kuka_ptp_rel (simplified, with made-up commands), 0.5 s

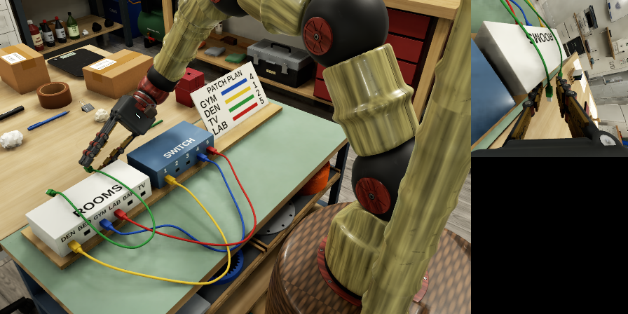R joints 14 36 39 64 62 77 -26, 678 88 72, 0 88 -47, 40 43 81, 30. Torso joints 128. Base. Camera -49 496 670, 48 -64 -60, -79 -61 0

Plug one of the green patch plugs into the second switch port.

PTP_REL {A1 -0.60, A2 0.19, A3 0.17, A4 0.05, A5 0.47, A6 -0.49, A7 -0.11}
GRIP(0.0)
